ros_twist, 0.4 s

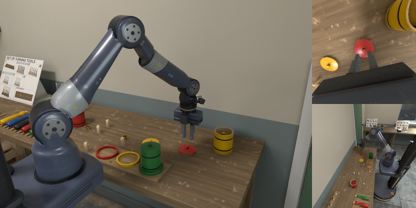R 511 -255 873, 0 0 -100, 0 -100 0, 25. Base. Camera -388 -658 1432, 79 49 -38, 51 -86 -4

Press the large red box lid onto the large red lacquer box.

twist: {linear: {x: -0.003, y: -0.002, z: -0.011}, angular: {x: 0.00, y: 0.00, z: 0.00}}
gripper: {position: 0.025}
cmd_vel: {linear: {x: 0.000, y: 0.000}, angular: {z: 0.000}}
